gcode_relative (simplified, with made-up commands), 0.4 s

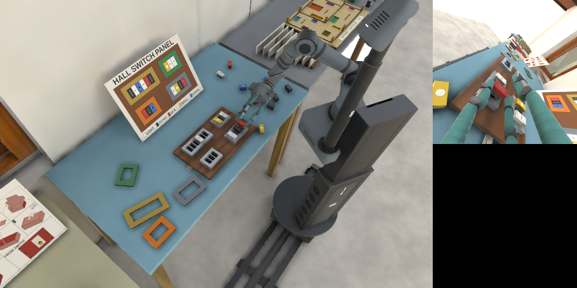R 260 422 1034, -48 82 -30, -15 27 95, 51. Base. Camera -592 906 2219, 53 -22 -82, -36 -93 1

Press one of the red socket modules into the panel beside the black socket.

G91 G1 X-1.0 Y-0.2 Z-9.8 A0.0 B0.0 C0.2 S39.8
